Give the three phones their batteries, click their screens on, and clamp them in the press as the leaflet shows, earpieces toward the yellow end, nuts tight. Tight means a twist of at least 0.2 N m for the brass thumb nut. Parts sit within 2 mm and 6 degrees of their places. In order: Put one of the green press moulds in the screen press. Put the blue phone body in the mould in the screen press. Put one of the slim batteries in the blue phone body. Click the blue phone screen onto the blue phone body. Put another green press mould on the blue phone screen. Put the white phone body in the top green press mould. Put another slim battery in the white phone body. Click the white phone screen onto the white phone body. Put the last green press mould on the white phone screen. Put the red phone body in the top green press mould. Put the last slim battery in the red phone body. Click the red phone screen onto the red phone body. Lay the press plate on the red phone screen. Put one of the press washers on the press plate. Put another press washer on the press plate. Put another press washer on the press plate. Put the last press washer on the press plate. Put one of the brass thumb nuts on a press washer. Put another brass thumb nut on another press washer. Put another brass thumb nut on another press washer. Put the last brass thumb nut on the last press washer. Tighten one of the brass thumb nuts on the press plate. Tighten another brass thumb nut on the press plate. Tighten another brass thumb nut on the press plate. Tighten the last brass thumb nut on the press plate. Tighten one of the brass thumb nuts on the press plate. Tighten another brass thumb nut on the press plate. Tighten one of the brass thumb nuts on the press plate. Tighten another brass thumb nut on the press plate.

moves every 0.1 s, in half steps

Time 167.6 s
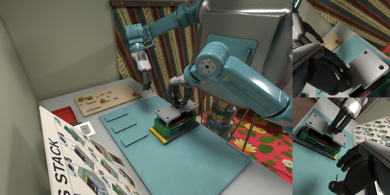C531 R500573399500600500526500404035t515521624i521572625m504572625e498536491 L531576368500600502556502417017t516470624i524438626m506438625e601558321

L500510500
L500510500
L500510500
L500510500
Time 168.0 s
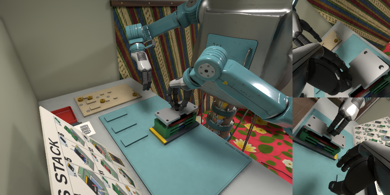C531 R500573399500600500526500404035t515521624i521572625m504572625e498536491 L530579368500600502556501417017t516470624i524438626m506438625e602558322

L500510500
L500510500
L500510500
L500510500
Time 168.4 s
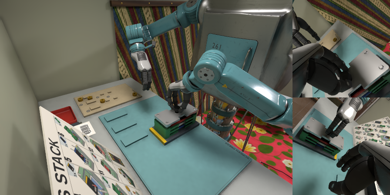C531 R500573399500600500526500404035t515521624i521572625m504572625e498536491 L530581368500600502556501417017t516470624i524438626m506438625e603559322

L500510500
L500510500
L500508500
hold
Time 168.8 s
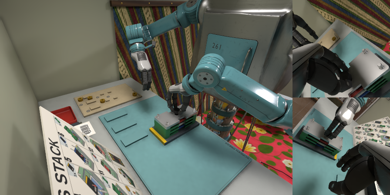C531 R500573399500600500526500404035t515521624i521572625m504572625e498537491 L530583368500600502556501417017t516470624i524438626m506438625e604560322

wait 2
Rt500497501i500504501m500497499
Rt500487502i498515502m500484489
Rt500477501i496524501m501476472
Rt500474499i495524498m502476457
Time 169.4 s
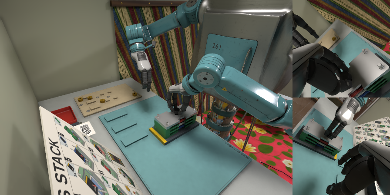C531 R500573399500600500526500404047t515510626i519587628m504556612e498537491 L530583368500600502556501417017t516470624i524438626m506438625e604560322

Rt500478497i496518496m502489465
Ri498509497m501496482
Rm500499493
Rm500500496
